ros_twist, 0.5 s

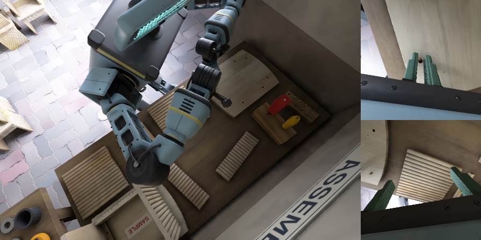R 403 -156 200, 0 0 -100, 0 -100 0, 110. L 395 126 47, 29 16 -94, 52 -86 1, 13. Base. Camera 461 -452 880, -17 29 -94, 93 35 -6

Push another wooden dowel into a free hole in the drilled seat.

right_twist: {linear: {x: 0.000, y: 0.000, z: 0.000}, angular: {x: 0.00, y: 0.00, z: 0.00}}
right_gripper: {position: 0.110}
left_twist: {linear: {x: 0.001, y: 0.000, z: 0.018}, angular: {x: 0.00, y: 0.00, z: 0.00}}
left_gripper: {position: 0.013}
cmd_vel: {linear: {x: 0.000, y: 0.000}, angular: {z: 0.000}}
